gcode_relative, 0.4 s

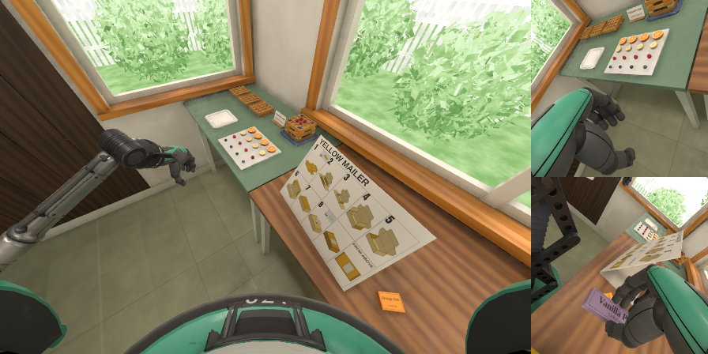R 7 -432 990, 7 15 -99, 73 66 15, 25, tips 15 24 125, 21 64 126, 4 65 124, -13 61 122, -28 61 109. L 458 248 1009, 0 -1 -100, -99 14 0, 42, tips 15 -18 124, 21 -75 125, 4 -75 126, -12 -75 121, -28 -78 110. Base. Head 0 48. Camera 87 0 1430, 65 0 -76, 0 -100 0

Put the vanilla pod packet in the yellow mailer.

T1 G91 G1 X-91.8 Y-29.5 Z-33.9 A-4.2 B2.0 C-2.9 S10.0
T2 G91 G1 X0.0 Y0.0 Z0.0 A0.0 B0.0 C0.0 S42.3
